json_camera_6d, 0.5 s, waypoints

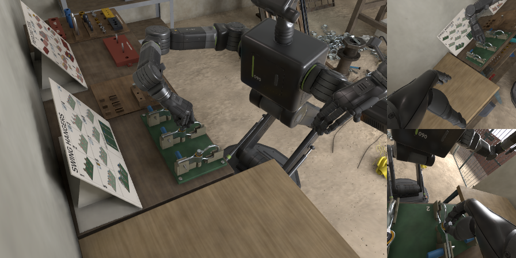R -42 -20 1108, -2 71 71, 98 14 -11, 5, tips 15 37 125, 24 56 125, 6 58 125, -10 43 56, -22 42 51. L 370 -19 806, -2 70 71, 98 -14 16, 96, tips 15 12 123, 21 -106 124, 4 -106 125, -13 -107 122, -28 -104 102. Base. Camera 861, 2 -71 -71
{"right": {"position": [-0.042, -0.020, 1.108], "rotation": [0.172, -0.694, 0.699, 0.985, 0.138, -0.105], "gripper": 0.005, "thumb": [0.015, 0.037, 0.125], "index": [0.024, 0.056, 0.125], "middle": [0.006, 0.058, 0.125], "ring": [-0.010, 0.043, 0.056], "little": [-0.022, 0.042, 0.051]}, "left": {"position": [0.370, -0.019, 0.806], "rotation": [-0.215, -0.696, 0.685, 0.976, -0.140, 0.165], "gripper": 0.096, "thumb": [0.015, 0.012, 0.123], "index": [0.021, -0.106, 0.124], "middle": [0.004, -0.106, 0.125], "ring": [-0.013, -0.107, 0.122], "little": [-0.028, -0.104, 0.102]}, "base": [0.000, 0.000, 0.000]}

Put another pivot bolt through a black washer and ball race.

{"right": {"position": [-0.043, -0.019, 1.108], "rotation": [-0.185, -0.704, 0.685, 0.982, -0.117, 0.145], "gripper": 0.000, "thumb": [0.017, 0.045, 0.122], "index": [0.023, 0.051, 0.123], "middle": [0.007, 0.053, 0.123], "ring": [-0.010, 0.043, 0.057], "little": [-0.022, 0.042, 0.051]}, "left": {"position": [0.370, -0.020, 0.806], "rotation": [-0.215, -0.695, 0.686, 0.976, -0.140, 0.165], "gripper": 0.096, "thumb": [0.015, 0.012, 0.123], "index": [0.021, -0.106, 0.124], "middle": [0.004, -0.106, 0.125], "ring": [-0.013, -0.107, 0.122], "little": [-0.028, -0.104, 0.102]}, "base": [0.000, 0.000, 0.000]}
